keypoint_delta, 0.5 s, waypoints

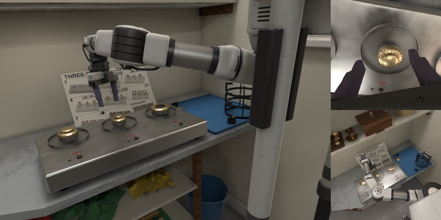R -241 271 865, 11 99 -9, 57 1 82, 70. Base. Camera 1269, -2 35 94, 100 6 0

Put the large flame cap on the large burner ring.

R649527637511502505468500526 B500500500
